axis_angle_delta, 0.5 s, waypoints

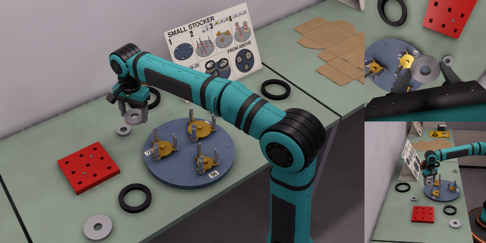R 572 364 983, 0 1 -100, 61 79 1, 71. Camera -428 429 1899, 70 -16 -69, -24 -97 -2

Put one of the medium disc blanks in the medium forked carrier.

position: -4.2 -8.0 -4.1; rotation: -0.23 -0.12 -0.97 1.8; gripper: 6.1
